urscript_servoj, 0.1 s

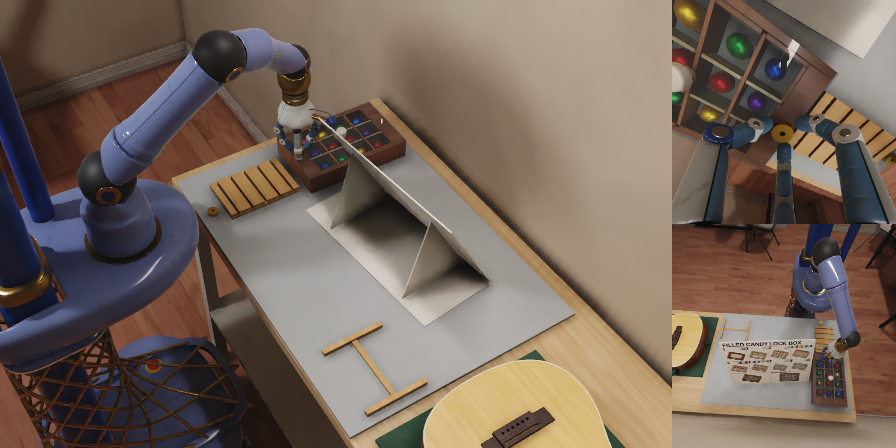R joints 21 42 40 101 -35 50 -144, 531 67 85, 1 -1 -100, -100 1 -1, 31, tips 0 -23 147, 21 12 147, -20 12 146. Torso joints 531. Base. Camera -215 -1237 1441, 37 57 -73, 84 -55 0
servoj([0.3601, 0.7347, 0.6921, 1.7615, -0.6120, 0.8673, -2.5114])
rq_move(199)
set_thumb([0.000, -0.023, 0.147])
set_index([0.021, 0.012, 0.147])
set_middle([-0.020, 0.012, 0.146])
set_torso([0.531])
set_base([0.000, 0.000, 0.0000])

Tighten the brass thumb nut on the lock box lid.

servoj([0.3611, 0.7344, 0.6916, 1.7618, -0.6107, 0.8664, -2.5105])
set_index([0.019, 0.011, 0.147])
set_middle([-0.020, 0.011, 0.146])
